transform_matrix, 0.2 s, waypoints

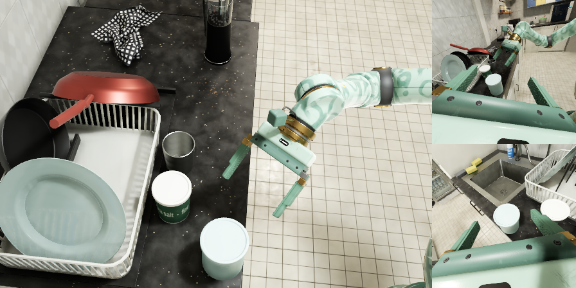R 514 -80 1097, 49 67 -55, 81 -59 0, 110. L 408 153 1191, 31 -93 -19, -90 -23 -37, 110. Camera 561 341 1806, 4 -59 -81, -99 -10 3
right matrix: 0.326 0.806 0.494 0.514 0.441 -0.592 0.675 -0.080 0.836 -0.002 -0.548 1.097; gripper: 0.110
left matrix: -0.297 -0.902 0.315 0.408 -0.290 -0.229 -0.929 0.153 0.910 -0.367 -0.194 1.191; gripper: 0.110

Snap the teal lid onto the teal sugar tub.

right matrix: 0.329 0.807 0.490 0.510 0.442 -0.590 0.676 -0.087 0.834 -0.006 -0.551 1.101
left matrix: -0.297 -0.901 0.315 0.408 -0.291 -0.229 -0.929 0.153 0.910 -0.367 -0.194 1.191
